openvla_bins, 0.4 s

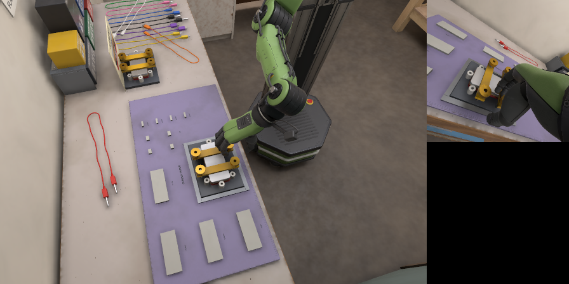R 67 24 742, 1 52 86, -99 9 -4, 47, tips 15 16 124, 21 77 126, 4 79 125, -12 83 122. Base. Camera 728, 1 -51 -86

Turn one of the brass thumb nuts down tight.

117 108 140 132 118 136 124 128 128 128 128 128 128 128 127 128 128 127 128 128 128 128
